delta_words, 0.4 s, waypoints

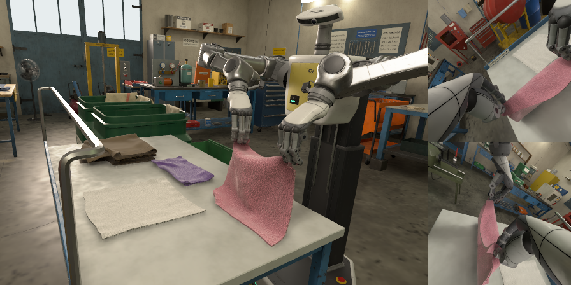R 98 217 859, 0 100 0, 3 0 -100, 0, tips 18 48 131, 21 65 136, 6 63 135, -11 57 131. L 210 216 679, 8 100 5, 87 -9 49, 0, tips 19 -51 132, 28 -62 136, 5 -57 134, -11 -54 132. Base. Camera 1236, 1 26 96, 100 -4 0

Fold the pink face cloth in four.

R right 22 down 22 away 15 cw 1 close 1t503526486i500478491m500489494r500501500 L right 22 down 22 away 14 tipaway 1 tipright 3t503471483i493523489m500509496r500499500 B500501500
